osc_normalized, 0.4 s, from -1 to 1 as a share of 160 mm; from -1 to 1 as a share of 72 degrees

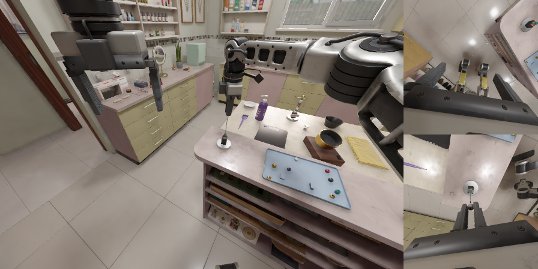R 585 -167 925, 0 0 -100, -99 10 0, 14. L 388 110 1065, 0 0 -100, 0 -100 0, 110. Base. Camera 125 -9 1194, 77 -8 -64, -11 -99 0

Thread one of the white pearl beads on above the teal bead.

[0.004, 0.001, -0.106, 0.000, 0.000, 0.000, 0.82, 0.000, 0.000, 0.000, 0.000, 0.000, 0.000, -1.00, 0.000, 0.000, 0.000]
